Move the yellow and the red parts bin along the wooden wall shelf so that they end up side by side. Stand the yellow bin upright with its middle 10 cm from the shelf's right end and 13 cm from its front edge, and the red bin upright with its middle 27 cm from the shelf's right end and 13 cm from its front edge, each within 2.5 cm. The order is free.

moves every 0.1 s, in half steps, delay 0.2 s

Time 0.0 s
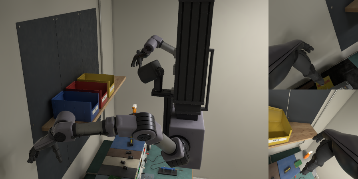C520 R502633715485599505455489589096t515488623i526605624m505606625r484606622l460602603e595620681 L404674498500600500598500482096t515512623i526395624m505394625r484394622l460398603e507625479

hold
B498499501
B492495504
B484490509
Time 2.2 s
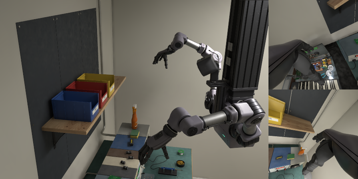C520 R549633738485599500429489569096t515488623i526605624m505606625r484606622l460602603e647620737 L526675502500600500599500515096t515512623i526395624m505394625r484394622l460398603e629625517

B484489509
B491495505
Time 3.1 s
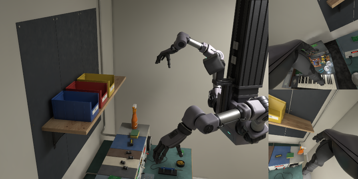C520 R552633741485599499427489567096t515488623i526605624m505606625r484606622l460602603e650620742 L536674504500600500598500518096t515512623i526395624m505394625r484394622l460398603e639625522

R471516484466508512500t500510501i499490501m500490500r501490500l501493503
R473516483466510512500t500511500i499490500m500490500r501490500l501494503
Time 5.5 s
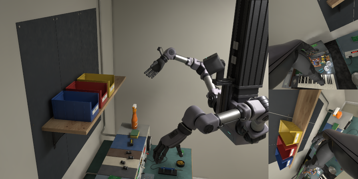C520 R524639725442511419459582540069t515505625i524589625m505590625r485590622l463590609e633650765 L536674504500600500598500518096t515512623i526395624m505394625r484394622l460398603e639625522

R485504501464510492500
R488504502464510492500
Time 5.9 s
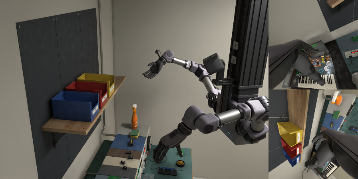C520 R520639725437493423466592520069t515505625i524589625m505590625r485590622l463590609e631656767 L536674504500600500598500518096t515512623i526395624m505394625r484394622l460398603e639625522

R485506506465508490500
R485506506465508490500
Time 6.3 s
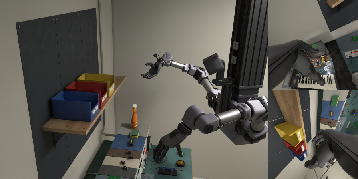C520 R517639726431478431474596496069t515505625i524589625m505590625r485590622l463590609e629662769 L536674504500600500598500518096t515512623i526395624m505394625r484394622l460398603e639625522

R488508507466508487500
R486510508464506488500
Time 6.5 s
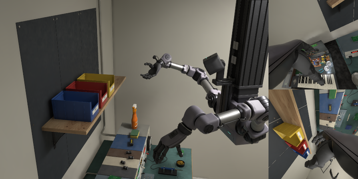C520 R515640727428473436478596484069t515505625i524589625m505590625r485590622l463590609e628664770 L536674504500600500598500518096t515512623i526395624m505394625r484394622l460398603e639625522

R486510508464506488500
R488510507467506486500
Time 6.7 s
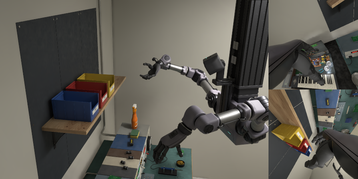C520 R514640728425468442482594472069t515505625i524589625m505590625r485590622l463590609e626667770 L536674504500600500598500518096t515512623i526395624m505394625r484394622l460398603e639625522

R493506504479504491500
hold
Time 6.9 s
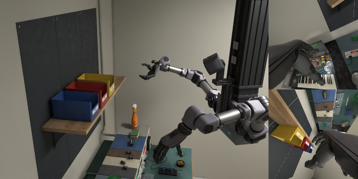C520 R512641729422464448485591460069t515505625i524589625m505590625r485590622l463590609e625670771 L536674504500600500598500518096t515512623i526395624m505394625r484394622l460398603e639625522

hold
hold
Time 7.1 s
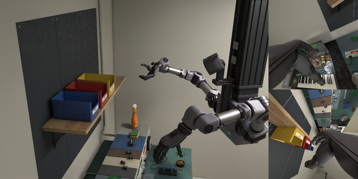C520 R512642729421463451487588455069t515505625i524589625m505590625r485590622l463590609e625671771 L536674504500600500598500518096t515512623i526395624m505394625r484394622l460398603e639625522

R494504494486500496500t500503500i500496500m500497500r500497500l501497501
R489508488470500491500t500506500i500495500m500493500r501493500l501494500
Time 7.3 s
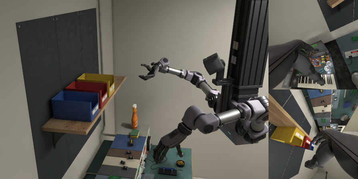C520 R512642729421463451487588455069t515505625i524589625m505590625r485590622l463590609e625671771 L536674504500600500598500518096t515512623i526395624m505394625r484394622l460398603e639625522

R488510486462500489500t500509500i500495500m500495500r500495500l501495500
R489508488462498489500t500504500i500495500m500495500r500495500l501497499
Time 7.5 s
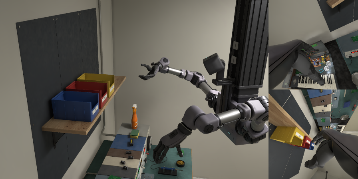C520 R511642728420462454489585449066t515506625i524587625m505588625r486588622l463588609e624672771 L536674504500600500598500518096t515512623i526395624m505394625r484394622l460398603e639625522

R489508488464498488500t500503500i500495500m500495500r500495500l501496500
R490508490464498488500t500502500i500498500m500499500
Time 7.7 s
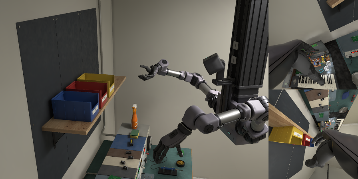C520 R510643727418459459492578438057t515511625i524584625m505584625r486584622l464583609e624675771 L536674504500600500598500518096t515512623i526395624m505394625r484394622l460398603e639625522

R492504490464500488500t501514498i500494499m500497499r500498500
R491504491461500487500t500501500i500499500m500499500
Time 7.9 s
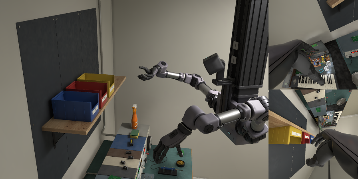C520 R508644726417458464496569428053t515512625i524581625m505581625r486581622l465581609e623677771 L536674504500600500598500518096t515512623i526395624m505394625r484394622l460398603e639625522

R492502490464500488500t500505500i500496500m500497500
R493502492464500488500t499494500i500502500m500500501
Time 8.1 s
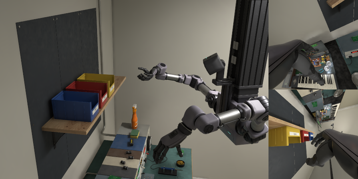C520 R507644725415457470499558419044t515519624i523578625m505580625r486580622l465580609e622679771 L536674504500600500598500518096t515512623i526395624m505394625r484394622l460398603e639625522

R494502494464498488500i500501500
R494500497464498488500t500496500
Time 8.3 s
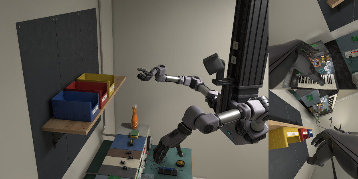C520 R506645725413458476502547412044t515518624i523577625m505579625r486580622l465580609e622681771 L536674504500600500598500518096t515512623i526395624m505394625r484394622l460398603e639625522

R494500497464500488500
R495500496466500487500
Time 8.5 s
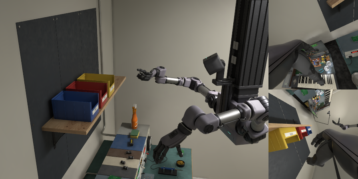C520 R506645724411459481504534406049t515515624i523579625m505580626r486580622l465580609e621683771 L536674504500600500598500518096t515512623i526395624m505394625r484394622l460398603e639625522

R495500496466500487500
R495500496464500488500
